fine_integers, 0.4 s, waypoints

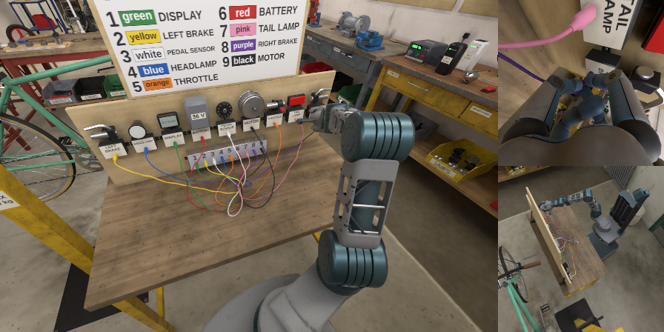R 580 -523 190, 66 -55 -51, -4 -71 71, 3, tips 0 -9 157, 22 0 158, 0 12 157, 23 0 98. Base. Head -27 43. Camera 13 125 671, 64 -34 -69, -46 -89 0
58008,-52271,19029,22147,3030,8559,251,0,-910,15678,2228,0,15750,0,1241,15693,2346,0,9817,0,0,0,-4792,7575

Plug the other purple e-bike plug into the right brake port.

56963,-52316,18968,22168,3020,8537,64,0,-825,15636,2163,0,15705,0,1137,15646,2338,0,9815,0,0,-3,-4765,7574
